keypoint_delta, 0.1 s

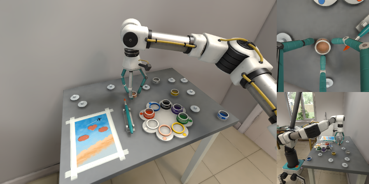R -24 418 521, 0 100 0, -92 0 -40, 49, tips 0 -31 200, 27 16 200, -27 16 200. Base. Camera 441, 1 62 79, 100 -1 0

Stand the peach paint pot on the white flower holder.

R500502500488501496510501505t500503500i496497499m504497499 B500500500
